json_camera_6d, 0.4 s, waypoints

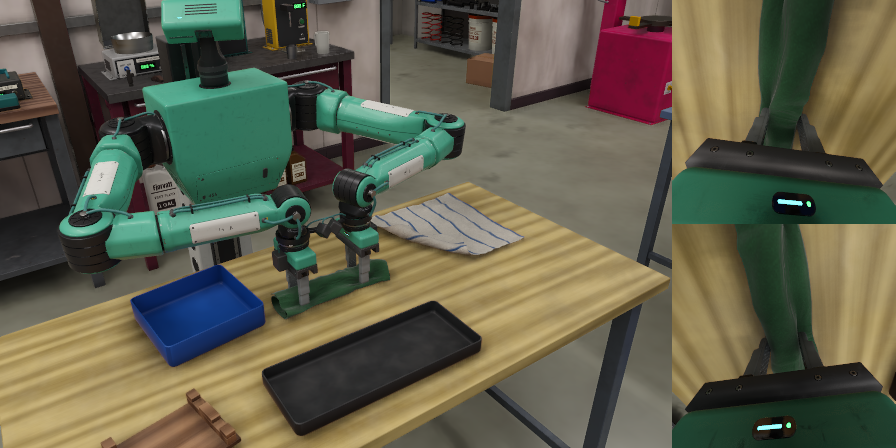R -80 149 1234, 5 88 47, 50 39 -78, 42. L 49 108 1296, 5 88 47, -49 -39 78, 42. Base. Camera 736, -4 -88 -48
{"right": {"position": [-0.080, 0.149, 1.234], "rotation": [0.866, -0.274, 0.419, 0.498, 0.386, -0.777], "gripper": 0.042}, "left": {"position": [0.049, 0.108, 1.296], "rotation": [-0.868, 0.271, -0.415, -0.493, -0.391, 0.777], "gripper": 0.042}, "base": [0.000, 0.000, 0.000]}

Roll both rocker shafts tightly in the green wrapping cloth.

{"right": {"position": [-0.080, 0.150, 1.236], "rotation": [0.865, -0.276, 0.419, 0.499, 0.387, -0.775], "gripper": 0.057}, "left": {"position": [0.048, 0.111, 1.299], "rotation": [-0.873, 0.267, -0.408, -0.485, -0.391, 0.782], "gripper": 0.057}, "base": [0.000, 0.000, 0.000]}
